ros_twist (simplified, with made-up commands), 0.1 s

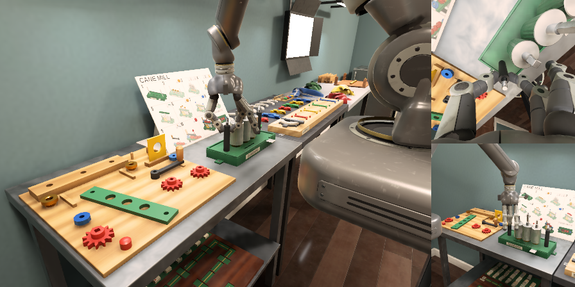R 536 -147 117, -3 -4 -100, -76 -64 5, 13, tips 0 -18 174, 30 95 176, 0 18 177, -30 96 176. Base. Camera 26 496 384, 61 -70 -37, -75 -66 0

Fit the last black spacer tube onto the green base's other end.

twist: {linear: {x: 0.000, y: 0.000, z: 0.000}, angular: {x: 0.00, y: 0.00, z: 0.00}}
gripper: {position: 0.000}
thumb: {thumb_x: 0.000, thumb_y: -0.167, thumb_z: 0.086}
index: {index_x: 0.000, index_y: 0.000, index_z: 0.000}
middle: {middle_x: 0.000, middle_y: 0.249, middle_z: 0.168}
ring: {ring_x: 0.000, ring_y: 0.000, ring_z: 0.000}
cmd_vel: {linear: {x: 0.000, y: 0.000}, angular: {z: 0.00}}
